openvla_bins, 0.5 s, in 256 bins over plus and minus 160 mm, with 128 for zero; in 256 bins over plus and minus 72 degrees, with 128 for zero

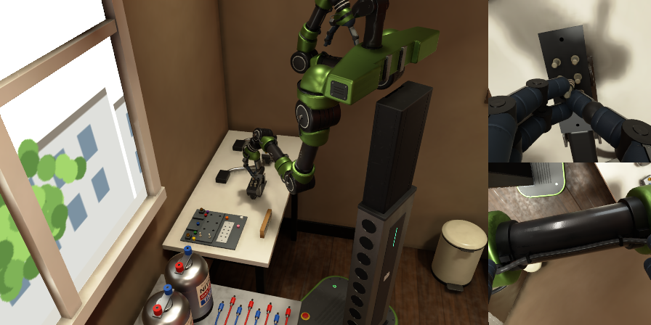R 405 -481 1747, 5 82 57, -71 -37 60, 126, tips 0 -75 146, 12 74 147, -12 74 147. L 44 55 2122, 8 86 50, -85 -20 48, 0, tips 0 6 145, 12 -9 147, -12 -4 145. Base. Camera 2261, -5 -82 -58

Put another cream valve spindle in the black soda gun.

128 128 128 128 128 128 255 128 128 128 128 128 128 128 128 128 136 134 142 128 130 129 0 128 128 128 128 128 128 128 128 128 128 128 128
